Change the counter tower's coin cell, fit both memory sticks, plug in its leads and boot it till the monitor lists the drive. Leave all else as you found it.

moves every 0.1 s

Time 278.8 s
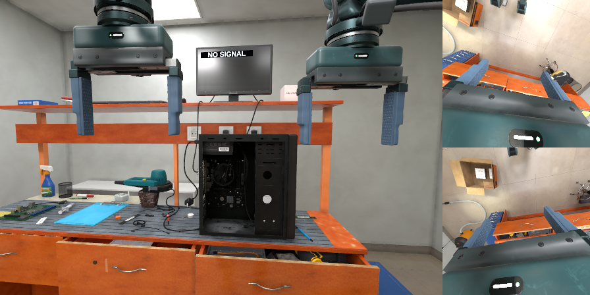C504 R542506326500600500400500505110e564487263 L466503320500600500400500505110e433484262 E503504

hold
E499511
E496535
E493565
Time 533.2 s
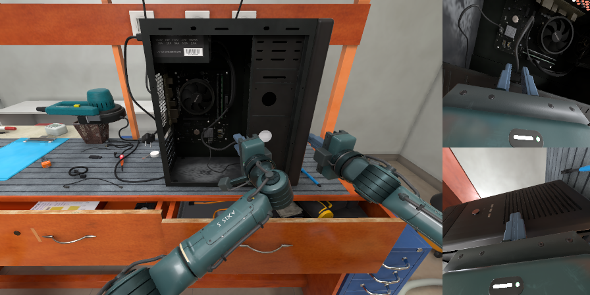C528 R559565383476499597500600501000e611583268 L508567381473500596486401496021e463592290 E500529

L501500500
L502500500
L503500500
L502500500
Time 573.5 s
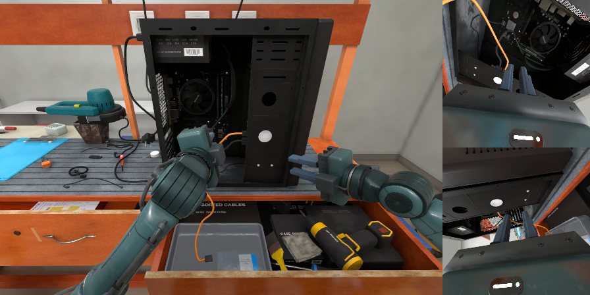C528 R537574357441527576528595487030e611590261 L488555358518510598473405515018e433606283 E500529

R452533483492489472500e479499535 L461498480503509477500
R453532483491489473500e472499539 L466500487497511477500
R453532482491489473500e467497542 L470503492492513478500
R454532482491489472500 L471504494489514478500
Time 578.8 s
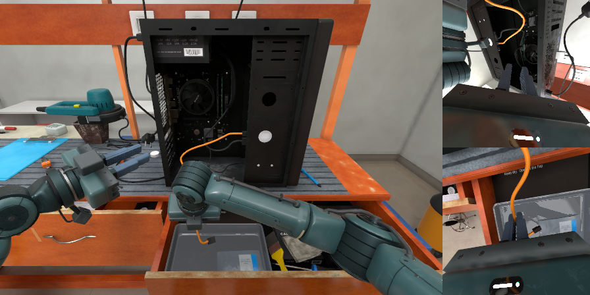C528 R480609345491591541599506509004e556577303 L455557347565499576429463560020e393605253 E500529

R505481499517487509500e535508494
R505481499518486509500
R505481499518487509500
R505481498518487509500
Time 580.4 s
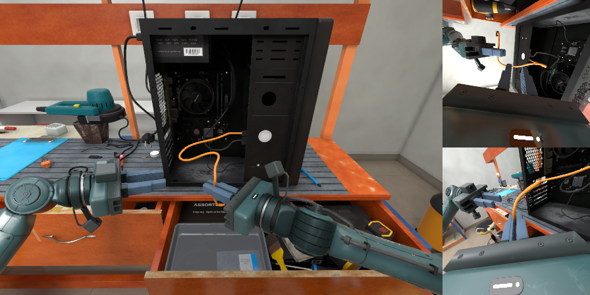C528 R488572339418503557557499582004e603581281 L467571339593514535466487593020e391602260 E500529

R495485499 L515515491490516499500
R497493500 L517512494493512500500
R498497500 L520510497495508500500
L522507501
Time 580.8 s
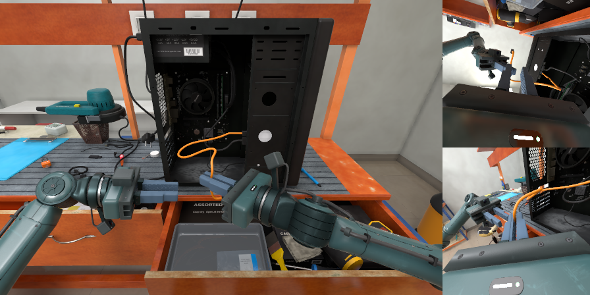C528 R486568339417501556556498583004e602579283 L474576336598516515485498599020e396602266 E500529

L521504503
L516503503
L511502502
hold
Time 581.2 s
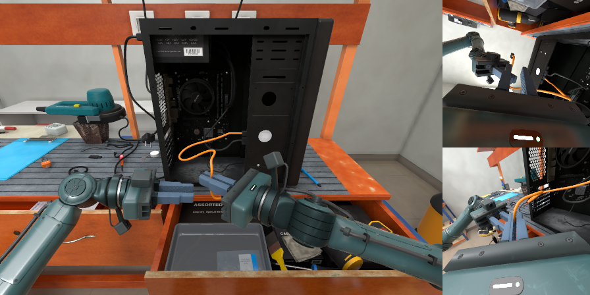C528 R486568339417501556556498583004e602579283 L482578337598516515485499599020e400603269 E500529

L501500500
hold
hold
hold
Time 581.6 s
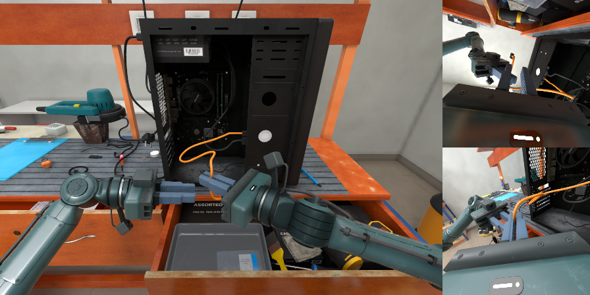C528 R486568339417501556556498583004e602579283 L482577337598516515485499599020e400603269 E500529

hold
hold
hold
hold
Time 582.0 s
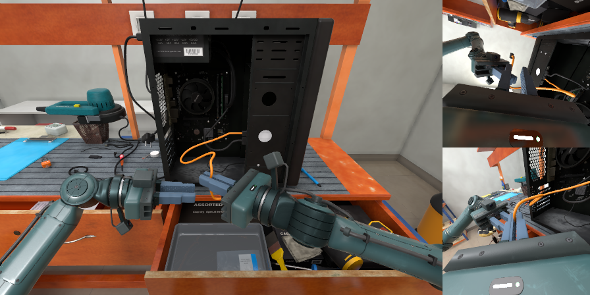C528 R486568339417501556556498583004e602579283 L482577337598516515485499599020e400603269 E500529

hold
hold
hold
L505502500501504497500
L511505500502507493500
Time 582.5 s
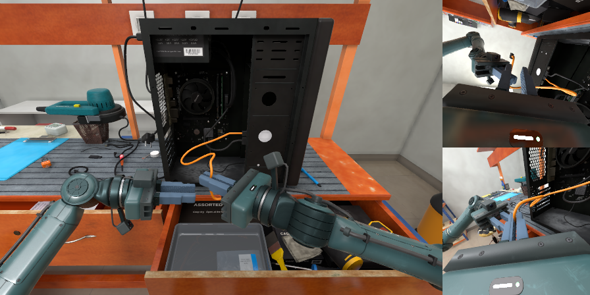C528 R486568339417501556556498583004e602579283 L483578337598514513487499599020e401604269 E500529

L518507500503510490500
L520509499504513488500
L518508500504512489500
L513506500503509491500
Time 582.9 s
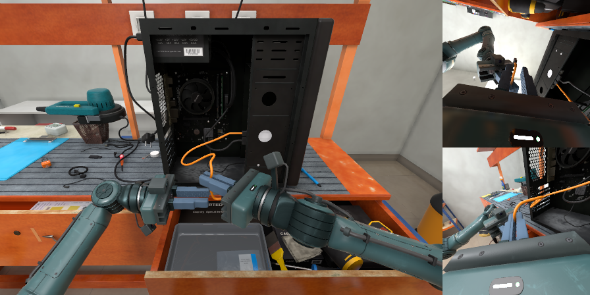C528 R486568339417501556556498583004e602579283 L490581337600498496504494600020e413608272 E500529

L507503499
L502501500500501499500
hold
L500500500
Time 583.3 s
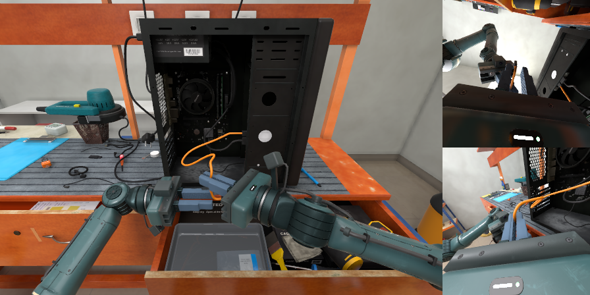C528 R486568339417501556556498583004e602579283 L492582337599493492508493599020e416608273 E500529

L501500500
L506499499
L511498498500500501500
L512498498
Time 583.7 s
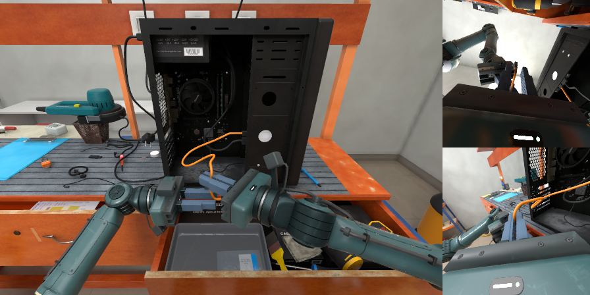C528 R486568339417501556556498583004e602579283 L495582337600494492508493599020e416608274 E500529

L510499499
L509499499
L507499499
L504500500
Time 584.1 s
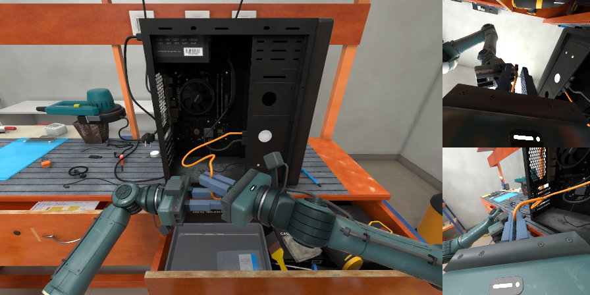C528 R486568339417501556556498583004e602579283 L499581336600494492508493599020e418609274 E500529

hold
hold
hold
L500500500500500500480
hold
